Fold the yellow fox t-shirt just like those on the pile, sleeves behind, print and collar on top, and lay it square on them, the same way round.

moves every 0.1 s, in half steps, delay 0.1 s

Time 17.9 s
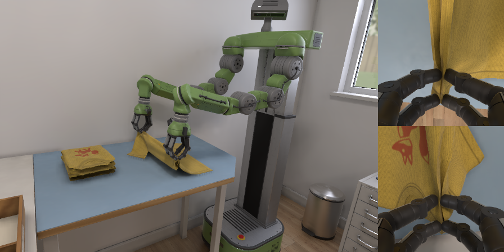C516 R443600555491599495416490446000t518490644i518507642m482507643r482493643e514552598 L494601477492600495584510554000t518510643i518493642m482492643r482508643e567548518

R492460494497500503500 L492460494497500505500
R492458494497500505500 L489458493497500505500
R489454493498500507500 L489454493495500506500
R488452493496500507500 L489452493495500506500
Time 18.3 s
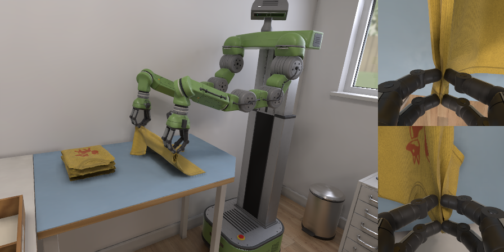C516 R441593553488599492417486446000t518490644i518507642m482507643r482493643e512549598 L492593475488599493583514553000t518510643i518493642m482492643r482508643e566545517

R489450493495500506500 L489450493495500506500
R489448493495500506500 L489448491496500507500
R487446491496500507500 L487446491496500507500m500538472
R488446493496500507500 L487446491496500507500
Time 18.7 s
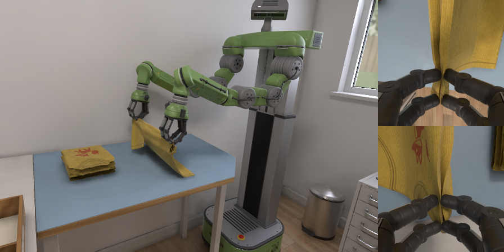C516 R438582551484598489418481447000t518490644i518507642m482508643r482494643e511544597 L489582473484598489583520553000t518510643i518493642m482492643r482508643e564541517

R487444491496500507500 L487444491496500507500e489466491
R485442492496500507500e493478496 L486444490496500507500e489462493
R487442491496500507500e483476493 L486442490494500508500t500474484
R488446493495500506500e484472490 L487446491495500506500i500536474
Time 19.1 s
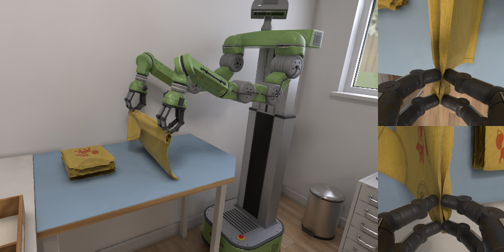C516 R434570549478597486419474448000t518490644i518507643m482508643r482494643e509539595 L485570471478597486581525552000t518509643i518493642m482492643r482508643e562534515

R487442491494500506500e485466492 L487440491496500507500
R488446493496500507500e488466493 L487444491496500507500e494484495
R488446493496500507500e494482495 L489446493494500508500e488474493
R489446493496500507500 L489448491495500506500e488466493
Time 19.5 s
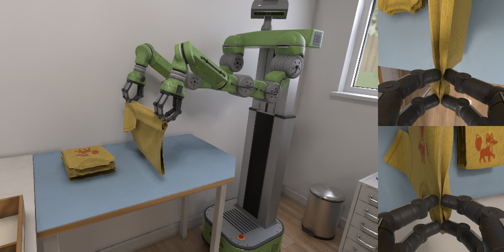C516 R430558547474595483420469448000t518490644i518507643m482508643r482494643e506533594 L481558468474595483580531551000t518509643i518493642m482492644r482507643e560528514

R488448493495500506500e490462495 L489448491496500507500e490480495
R488450493495500506500e495474497 L489452493496500507500e489472493
R490454495496500507500 L489454493495500506500
R492456494497500505500 L490456495495500506500
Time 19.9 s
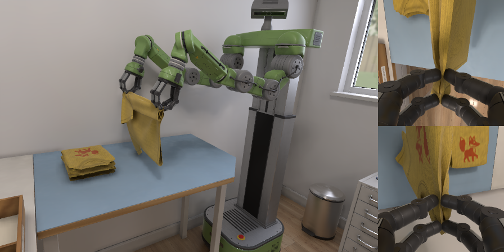C516 R427548545469593480422464450000t518490644i518507643m482508643r482494643e504527593 L478548466469593480578537550000t518509643i518493642m482492644r482507643e559522513

R492458494497500505500 L492460494495500506500
R493464496497500505500m500462472 L494462494497500505500
R494468495497500505500 L494466495497500505500
R497470497497500505500 L497472497497500505500
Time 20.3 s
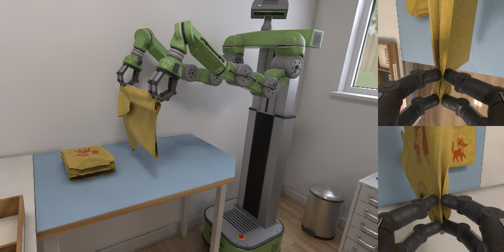C516 R424539543466592478423460450000t518491644i518507643m482508643r482494643e502522592 L475539464466591478577540549000t518509643i518493643m482492644r482507643e557516512

R500482500 L500484500
L502492501
Re500488500 L502498501t500474484
R502498501i500463473
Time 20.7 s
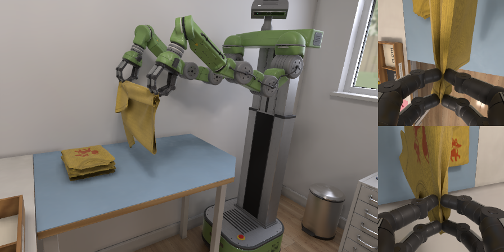C516 R424535542464591477424458451000t518491644i518507643m482507643r482494643e502520591 L474535464464591477576542549000t518509643i518493643m482492644r482507643e557514512

hold
hold
hold
hold
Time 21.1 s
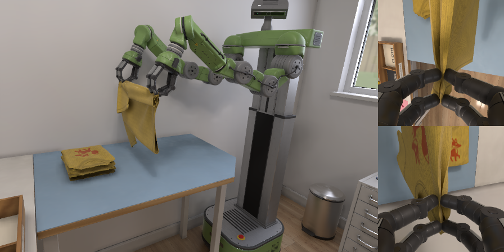C516 R423535542464591477424458451000t518490644i518507643m482507643r482494643e502519591 L474535464464591477576542549000t518509643i518493643m482492644r482507643e557514512

R503498503
hold
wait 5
R507512504 L507512504
R510524505 L510526505
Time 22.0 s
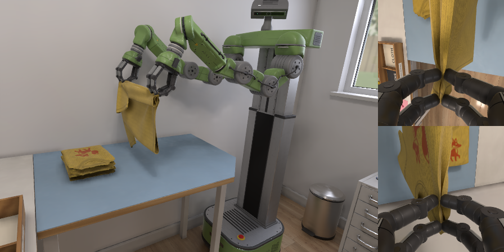C516 R423535542464591477424458451000t518490644i518507643m482507643r482494643e502519591 L474535464464591477576543549000t518509643i518493643m482492644r482507643e557514512

R513530509 L513532509
R516528510 L516530510
R519528513 L518526511
R521524514 L523524514
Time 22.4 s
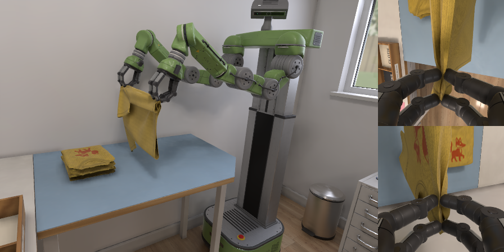C516 R426542544464591477424458451000t518490644i518507643m482507643r482494643e504526593 L476542465464590477576543549000t518509643i518493643m482492644r482507643e559521513

R529522518 L529522518
R534520521 L534520521
R537520524 L538518522
R539520524 L539520524
